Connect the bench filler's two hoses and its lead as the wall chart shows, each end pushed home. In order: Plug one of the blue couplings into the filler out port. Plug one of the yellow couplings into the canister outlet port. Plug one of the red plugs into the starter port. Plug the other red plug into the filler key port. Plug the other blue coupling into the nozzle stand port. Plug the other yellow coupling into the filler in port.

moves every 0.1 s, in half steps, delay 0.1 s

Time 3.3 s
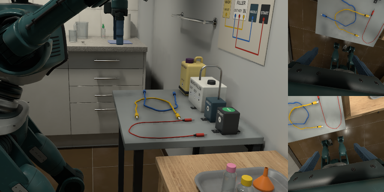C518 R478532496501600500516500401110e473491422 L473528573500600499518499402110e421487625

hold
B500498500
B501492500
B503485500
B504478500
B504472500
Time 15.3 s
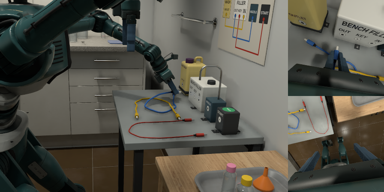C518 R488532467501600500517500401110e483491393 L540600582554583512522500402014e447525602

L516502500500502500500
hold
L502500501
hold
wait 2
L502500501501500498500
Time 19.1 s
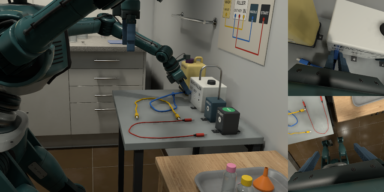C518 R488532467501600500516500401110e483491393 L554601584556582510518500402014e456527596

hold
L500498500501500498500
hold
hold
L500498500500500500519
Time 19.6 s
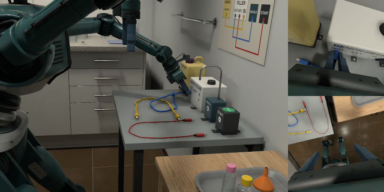C518 R488532467501600500516500401110e483491393 L554601584557581510518500402014e455527596

hold
hold
hold
L497498501
L488486497
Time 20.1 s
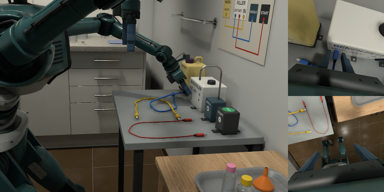C518 R488532467501600500516500401110e483491393 L554600584557581510518500402033e455527596

L476470493500502500500
L465458480500514500500
L461456464499528502500
L469474450500542504500
L483494442500552504500
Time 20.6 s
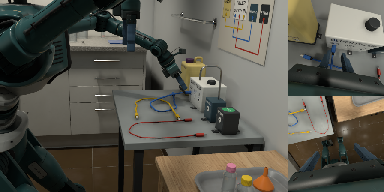C518 R488532467501600500517500401110e483491393 L547592580558582504508500400033e448523601

L489508436501558505500e506506497
L490510437501558505500e507510495
L489508436501558503500e514514492
L488508437501558503500
L487508439502558504500
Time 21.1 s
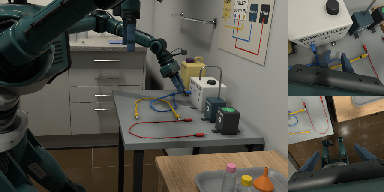C518 R488532467501600500516500401110e483491393 L544593564550584478459500409033e449525601

L485506438502560504500
L485508438502560504500
L486508441503558502500
L486508441503558502500
L485508445503556502500e532508468
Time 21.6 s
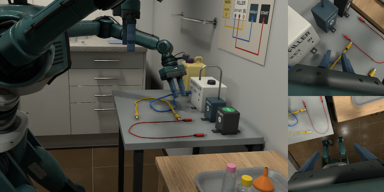C518 R488532467501600500516500401110e483491393 L540595548529586458419499442033e455531596

L487506451504548500500
L488504461504540500500
L491504472502530501500
L496504484502518501500
L498502492502510501500
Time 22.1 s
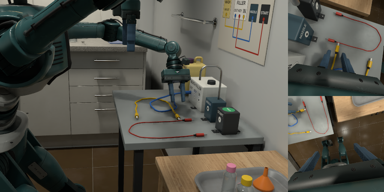C518 R488532467501600500516500401110e483491393 L537596536510587452402499479033e462533588

L499500495
L499500497500502500500
hold
hold
L501516491498498499500
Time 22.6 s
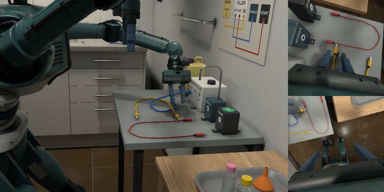C518 R488532467501600500517500401110e483491393 L536597535507587452401499484033e464534587

L502536480497496498500
L501550478496496500500
L500552484497496501500
L501542491
L500530496e501508494
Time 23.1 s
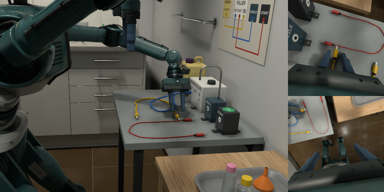C518 R488532467501600500516500401110e483491393 L536605531508586450402499481033e464539585

L501518498
L501510498
hold
hold
hold
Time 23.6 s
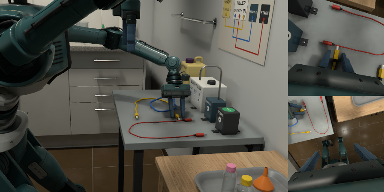C518 R488532467501600500516500401110e483491393 L536610530509586450402499481033e465541584

L500500500500500500467
hold
hold
hold
hold
hold
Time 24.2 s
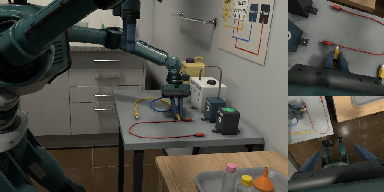C518 R488532467501600500516500401110e483491393 L536610530509586450402499481014e465541584

L498492508
L496476519
L492464546498498499500
L485462579
L481464605496498500500e452482551
L478466614496498500500e451482548
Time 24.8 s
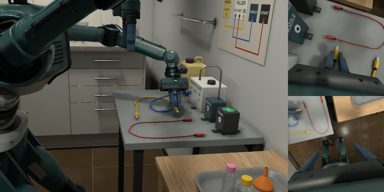C518 R488532467501600500516500401110e483491393 L535604540510586450402499480014e460538590

L480466615496496500500e453486542
L480466615
L477466616497492501500
L476472618498480499500
L476476618498466499500e441488538
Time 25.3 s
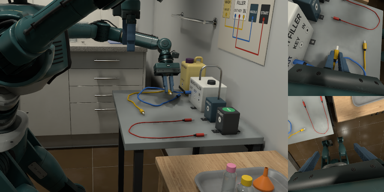C518 R488532467501600500516500401110e483491393 L529595570512584447403499476014e449535601

L475482615498452499500e431484539
L477486609500442500500
L477492604500438500500
L478492598500438500500
L477494595502438501500
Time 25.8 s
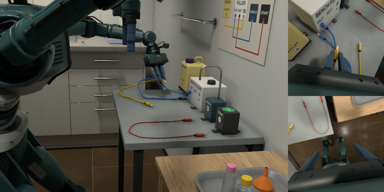C518 R488532467501600500516500401110e483491393 L523590599534583457422499437014e431532610

L477494593502438501500
L475496596502438501500
L489500579500438500500e467490509
L513508546500436500500e492490502
L543518506502438501500e523492497
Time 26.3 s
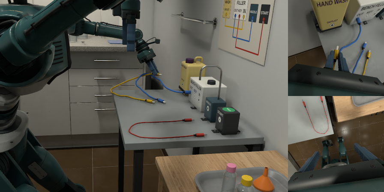C518 R488532467501600500517500401110e483491393 L517589623552584482468500405014e417531614

L567528467501444503500e558494487
L580532449500454500500e579496479
L577536450500464500500
L560534468500476500500
L540528486500488500500
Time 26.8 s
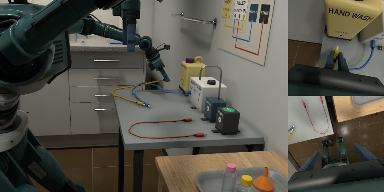C518 R488532467501600500516500401110e483491393 L533596617554584508513500401014e432530610

L523520500
L513512501
L506504501
L502500501
hold
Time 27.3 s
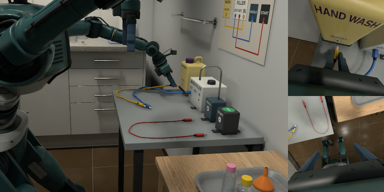C518 R488532467501600500517500401110e483491393 L540601615553584510519500402014e439532607

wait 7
L502500501
L505498503499498497500
L509496505
L511496504
L512498503
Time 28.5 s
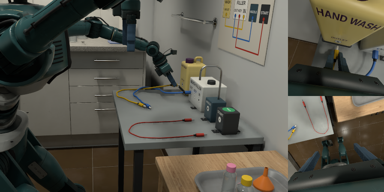C518 R488532467501600500516500401110e483491393 L541601616554584511519500402014e440532607

L512498503
L511498504
L512498503
L513500501
L512500503
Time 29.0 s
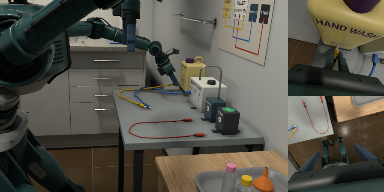C518 R488532467501600500516500401110e483491393 L544600617554584510519500402014e443533605

L512500503
L517500503
L519500504
L517500503
L521500503
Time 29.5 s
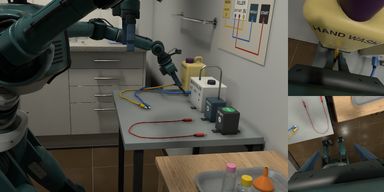C518 R487532467501600500517500401110e483491393 L546601617553584510519500402014e445534603

L523500504
L523500504
L520498502
L523498504
L526498503
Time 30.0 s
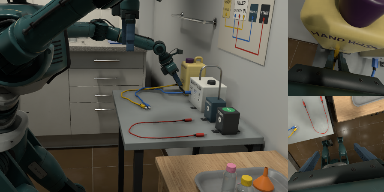C518 R487532467501600500517500401110e483491393 L547601617552585510519500402014e447534602

L502504501500500500500
hold
hold
L504504500
hold
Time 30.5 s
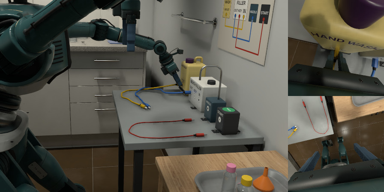C518 R488532467501600500516500401110e483491393 L547601618551585510519500402014e447534602

hold
L503504499
L500504500
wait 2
L500504500500500500517
hold
